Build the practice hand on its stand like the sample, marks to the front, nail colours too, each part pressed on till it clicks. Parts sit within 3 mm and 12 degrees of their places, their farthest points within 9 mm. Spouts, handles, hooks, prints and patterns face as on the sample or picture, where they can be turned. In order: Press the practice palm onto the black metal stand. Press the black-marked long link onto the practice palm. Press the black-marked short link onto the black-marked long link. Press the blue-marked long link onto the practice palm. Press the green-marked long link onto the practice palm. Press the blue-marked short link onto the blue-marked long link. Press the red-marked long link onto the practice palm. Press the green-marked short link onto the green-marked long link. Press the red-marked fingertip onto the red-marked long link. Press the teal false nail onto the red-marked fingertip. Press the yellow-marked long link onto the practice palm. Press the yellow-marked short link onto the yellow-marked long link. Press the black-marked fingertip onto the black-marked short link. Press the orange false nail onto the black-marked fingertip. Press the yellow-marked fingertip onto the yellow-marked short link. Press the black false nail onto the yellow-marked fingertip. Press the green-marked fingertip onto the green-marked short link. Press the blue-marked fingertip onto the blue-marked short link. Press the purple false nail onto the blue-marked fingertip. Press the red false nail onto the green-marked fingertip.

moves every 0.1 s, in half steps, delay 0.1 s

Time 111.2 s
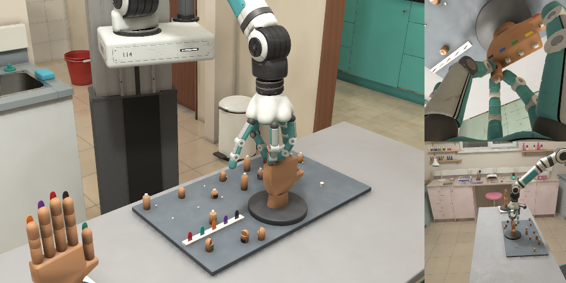C525 R534629507506600496566493426016t500487646i589471645m510514646r489513646l411471645e483505576

R497472503m500501500
R496454501t500496499i502499499m502503499r498504499l498499499
R495446504500494500500t500488500i512496494m506508500r495508500l488496493
R486462508500478500500t500485501i513496492m508510501r493510501l484495490
R473484514501458502500t500488501i513496492r494509501l484495490
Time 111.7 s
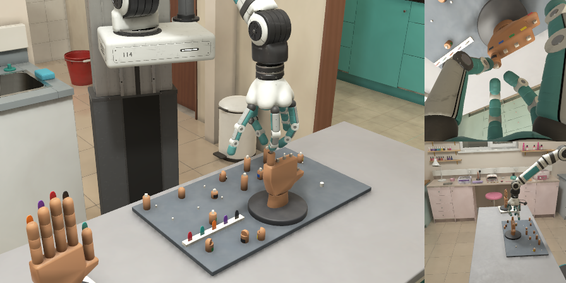C525 R532619508506600496572493431033t500477646i598468641m515521646r486520646l402468640e480500580

R460496520501434502500i512496491r497505501l488496491
R451500526501418502500t500497500i510497492m501501500l491497493
R448506529501410504500i508497493
R448518529501408504500
R448544529499408504500l497499497
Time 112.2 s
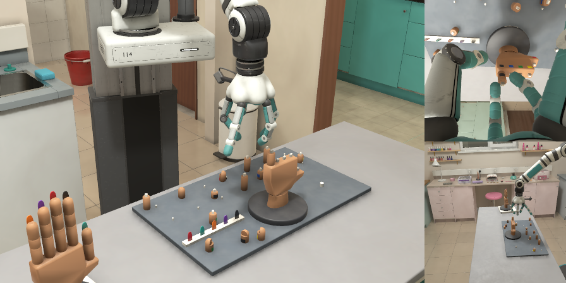C525 R520621515504600501600496499045t500470646i611464630m518525646r482524647l389464631e475495582

R446568530499408504500
R446582530499406502500l498499498
R447586527497408503500l497499497
R452582528497414503500
R457572524496426501500l499499498
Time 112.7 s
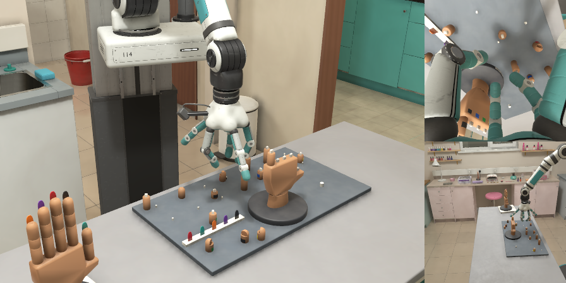C525 R507643522500600501566499575045t500470646i612463629m518525646r482524647l388464630e475500577

R469548517498448501500
R482524511498472501500l498499498
R493508504498488501500l498500498
hold
Rl497499498
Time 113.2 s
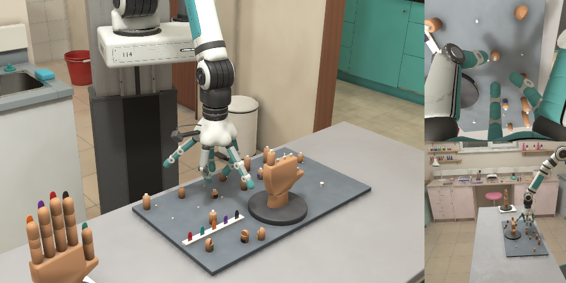C525 R502650525500600500544500590045t500470646i612463629m518525646r482524647l390464632e475502574

Rl498499498
Rt500501500m499499500r501498500l497499497
R496506501500506500500t500504500m497496500r503496500
R496516501499508498500r503496500
R498528501499508498500t500504500m497496500r503495500
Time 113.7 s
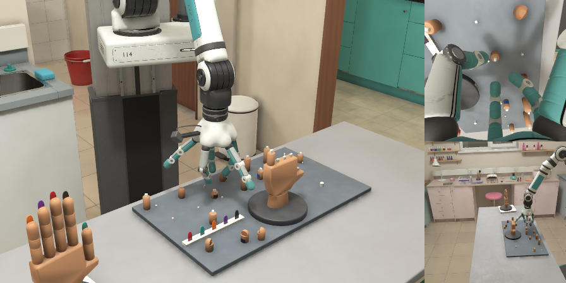C525 R502652525500600500547500589038t500473646i612463629m516522646r484522647l387463629e476504573

R499534502500508500500t500504500m497496500r503495500
R499538502t500504500m497496500r503495500
R498538501t500504500m497496500r504495499
R498530501t500504500m497496500r504495499
R496518501t500504500m497496500r503496500
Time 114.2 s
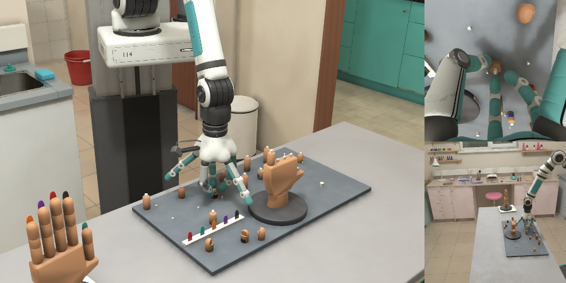C525 R502662525500600500550500587024t500479646i612463629m512517647r489515646l387463629e478510569

R498510501t500504500m497496500r503496500
R498504501t500504500m497496500r503496500
Rt500504500m497496500r503496500
Rt500504500m497496500r503496500
Rt500500499m499499499r501499499
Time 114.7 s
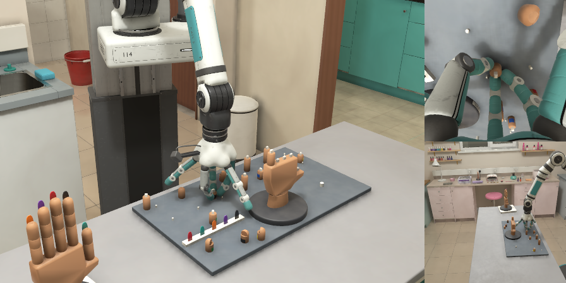C525 R502663524500600500550500587014t500483647i612463629m509512648r492511648l387463629e479511568

Rt500514491i498501502m492489491r508489491l503501502
Rt500527480i495502505m485479482r515479481l506502505
Rt500535471i494502505m481473475r519473474l506502505
R498496501t500534472i494502505m481474476r518475476l506502505
R498490501i494502505l506502505
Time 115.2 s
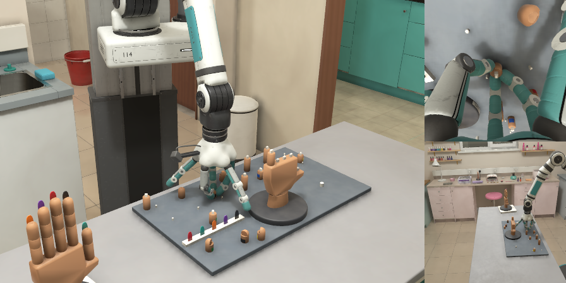C525 R502663524500600500550500587009t500486645i606465635m508511646r494508645l393465634e479511568

R499480502t500532473i494502505l506502505
R499476502i494502504l506502504
R498482501i494502504m482473475l506502504
Rt500532474i496502503l507502504
Ri494502503l507502504
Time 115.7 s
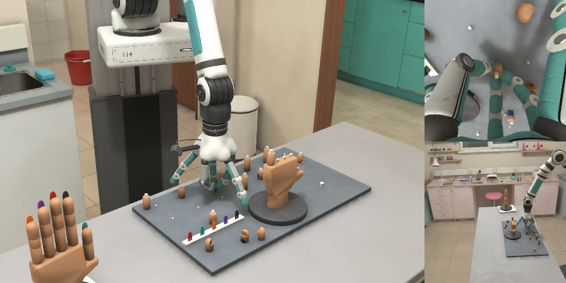C525 R502660525500600500550500587009t500486645i599468640m508511646r494509645l402468641e478509570

Ri496502503l507502504
hold
R500490500500506500500i497501501l504501502
R504478499500516500500i500499500
R511452495500536500500
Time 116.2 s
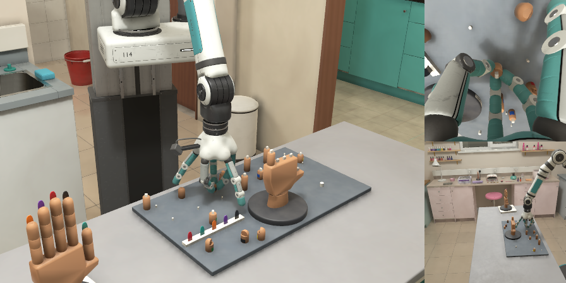C525 R503658524500600500555500584009t500486645i593470644m508511646r494509645l410470645e477508570

R520426490500558500500i499500500l501501500
R525406487500574500500i500500499
R529396484500582500500
R530392481499584498500i498501501
R530398481501586498500i495502502
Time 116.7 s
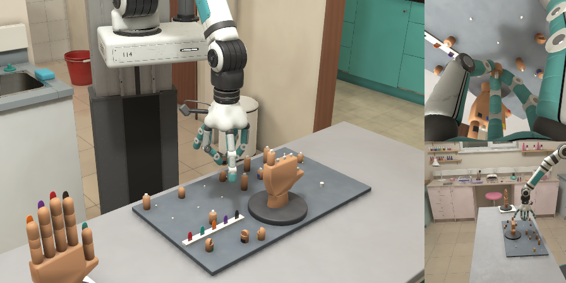C525 R511633520500600499595500530009t500486645i594469643m508511646r494509645l411471645e474496581

R531418483502586499500
R531440483502586499500
R531466483500588500500
R529486484500588500500
R529498484500586500500
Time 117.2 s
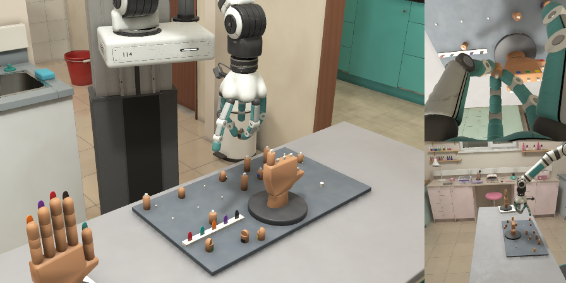C525 R519619515500600500587500450009t500486645i589471645m508511646r494509645l411471645e475495583

R531498483500586500500
R529498484500586500500
R529498484499586498500
R529500484499586498500m483472474r516475477
R529498484499584498500
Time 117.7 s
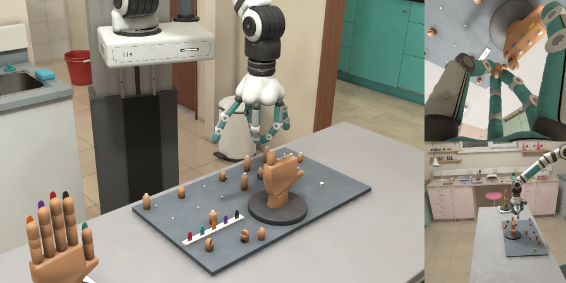C525 R528619510500600500523500403009t500486645i589471645m508511646r494509645l411471645e480500580

R527498486499578498500
R521498488500568500500
R512498492500546500500
R505496496499524498500
R500498500
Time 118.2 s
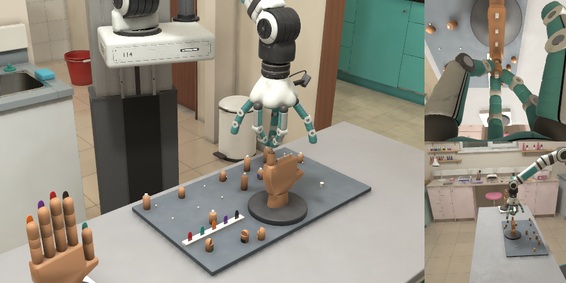C525 R534619507500600500471500404009t500486645i589471645m508511646r494508645l411471645e483503578

R498498501
R498498501500500500500
hold
hold
R494498502498504501500
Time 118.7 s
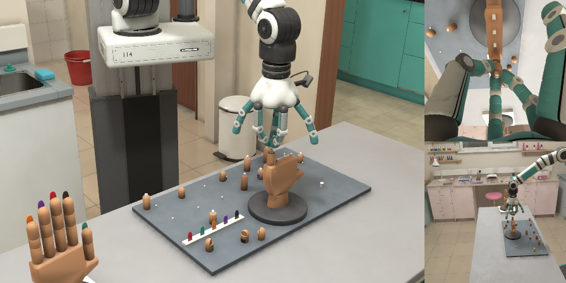C525 R534619507500600500470500405009t500486645i589471645m508511646r494508645l411471645e483503578

R492498500498506501500
R494500500
R496506499499504498500
R496510501
R497510503
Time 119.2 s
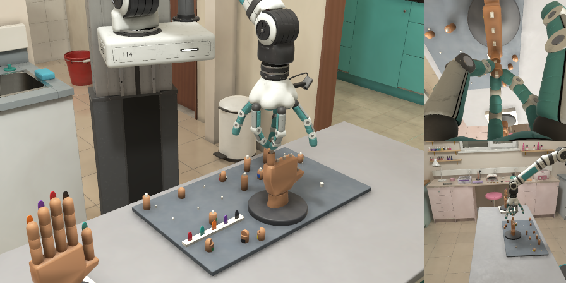C525 R533621506501600499466499406009t500486645i589471645m508511646r494508645l411471645e482504577

R497512503
R496514501
R496516501498500501500
R498518501
R498526501
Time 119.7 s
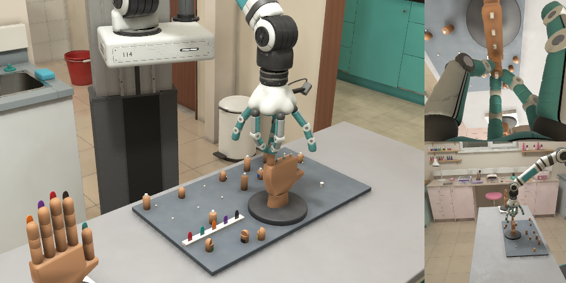C525 R533623507501600498466498406009t500486645i589471645m508511645r494508645l411471645e483505577

R496532501m481474476r518475476
R496532501
R498532501502500501500
hold
hold
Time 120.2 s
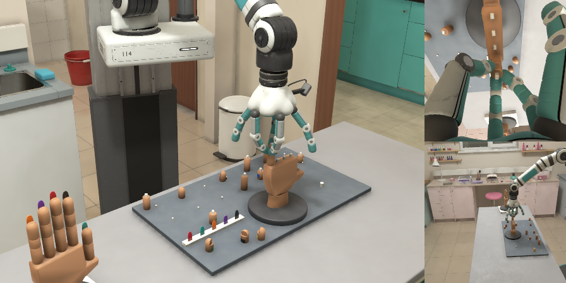C525 R533624507501600498466499406009t500486644i589471645m508511645r495509645l411471645e483505576

R496518501t500518489m490486490r509486490
R496508501500500500500t500501500m500499500r500499500
R498502501t500499500m500500499r500501500
R497496503m500501500
R497488503t500500499r500500499
